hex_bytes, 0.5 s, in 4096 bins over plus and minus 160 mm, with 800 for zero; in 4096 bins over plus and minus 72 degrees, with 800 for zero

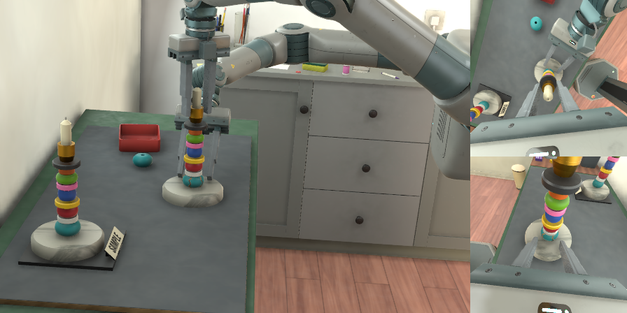R -52 690 1691, -7 70 -71, -100 0 9, 57. L -55 522 1655, 0 100 0, 84 0 55, 43. Camera 743, 2 36 93, 100 -6 0

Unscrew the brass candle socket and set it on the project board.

8017FF8018008008008E27FC7FC80E8037FAD9FAAB
